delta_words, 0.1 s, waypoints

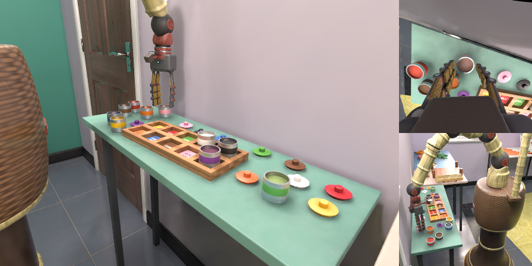R -134 211 909, 0 100 -1, 89 0 -46, 58. Camera 275, 1 35 94, 100 -4 0

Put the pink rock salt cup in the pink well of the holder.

R down 7 away 1 tipaway 0 close 12
